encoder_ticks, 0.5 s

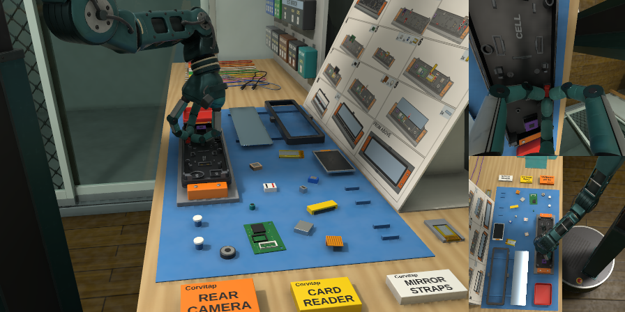R joints -78 11 76 -23 -92 -106, 152 310 31, -31 -18 -93, -95 3 31, 8, tips 0 -13 136, 11 7 137, -10 6 135. Torso joints 811. Base. Camera 594 -423 370, -37 83 -41, 92 40 -2
1163,2178,2911,1783,1005,847,8,0,-13,136,11,7,137,-10,6,135,811,0,0,2048

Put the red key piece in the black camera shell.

1166,2179,2915,1783,1002,843,0,0,-11,135,7,5,134,-7,5,133,811,0,0,2048
